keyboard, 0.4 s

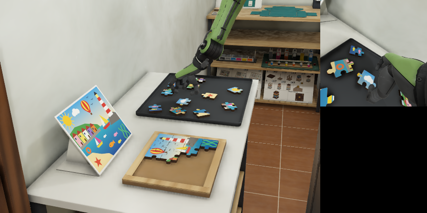R 80 584 1434, -1 100 -1, -92 0 38, 31, tips 16 15 107, 16 78 108, 6 44 74, -10 40 66. Base. Camera 623, -1 40 91, 100 3 0

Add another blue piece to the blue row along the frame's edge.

> f4 thumb 0 -1 1 index -1 1 2 B 0 0 0.1
